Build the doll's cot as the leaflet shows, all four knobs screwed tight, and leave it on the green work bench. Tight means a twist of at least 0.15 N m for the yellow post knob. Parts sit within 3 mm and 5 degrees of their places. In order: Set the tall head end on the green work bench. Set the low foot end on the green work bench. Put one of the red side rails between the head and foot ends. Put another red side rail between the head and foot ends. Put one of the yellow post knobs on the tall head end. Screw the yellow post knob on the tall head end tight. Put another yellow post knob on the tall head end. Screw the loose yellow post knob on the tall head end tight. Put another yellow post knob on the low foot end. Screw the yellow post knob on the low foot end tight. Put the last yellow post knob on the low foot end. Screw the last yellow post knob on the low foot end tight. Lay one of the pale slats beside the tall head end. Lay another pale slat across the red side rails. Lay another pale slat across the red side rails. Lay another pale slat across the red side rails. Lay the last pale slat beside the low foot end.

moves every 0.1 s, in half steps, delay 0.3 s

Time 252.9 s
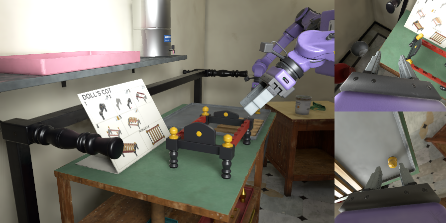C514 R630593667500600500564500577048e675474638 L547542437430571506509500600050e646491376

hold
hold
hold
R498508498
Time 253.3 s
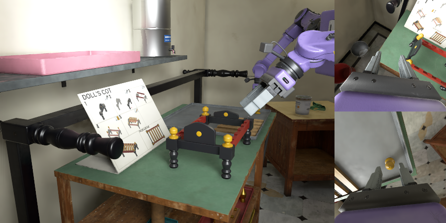C514 R631594668500600500563500577048e674474638 L547542437430571506509500600050e646491376

R498518498
R498530500
R498538500
R500536500
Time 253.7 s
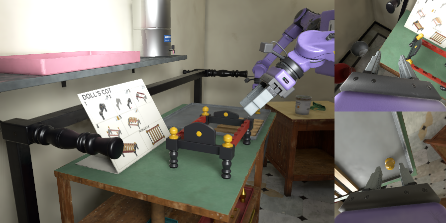C514 R630595667500600500563500577048e674474638 L547542437430571506509500600050e646491376

R500526500
hold
R500504500
hold
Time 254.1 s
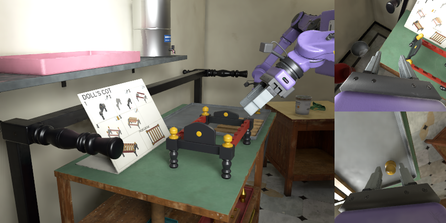C514 R630601667500600500563500577048e671478639 L547542437430571506509500600050e646491376

R500500498500500500460
R500500500500500500460
R500500500500500500466
hold
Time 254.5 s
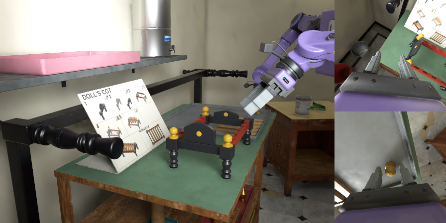C514 R630602667500600500563500577034e671479640 L547542437430571506509500600050e646491376

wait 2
R500486500
R500470498500498500500
R493444489500490500500
R482426474500476500500e525454484
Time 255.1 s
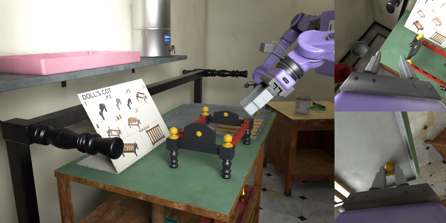C514 R630602667500600500563500577026e671479639 L547542437430571506509500600050e646491376

R467422443500448500500e522448482
R451428413498420500500e514452483
R442440386498396500500e505464486
R439450374498384500500e497474492
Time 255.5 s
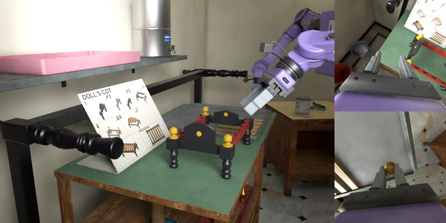C514 R628591665500600501555499583026e675474638 L547542437430571506509500600050e646491376

R438460366498378500500e486482497
R438462364500376500500e476492502
R440466360500376500500e469504507
R440468360498376500500e459514512
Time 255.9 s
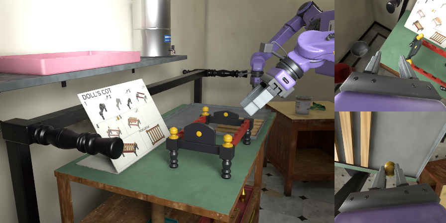C514 R618580644500600500493500600026e676466635 L547542437430571506509500600050e646491376

R440470360498376500500
R440472362498374500500
R442472360498374500500
R444474361500374500500e430614524
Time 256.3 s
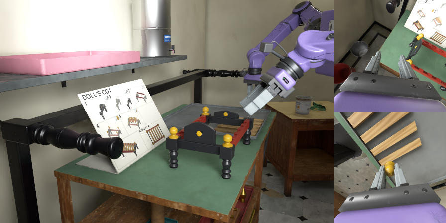C514 R605573615500600500417500556026e668467637 L547542437430571506509500600050e646491376

R444476361500374500500
R444478359500374502500
R446482359500374500500e380636471
R448484357500372500500e370620448
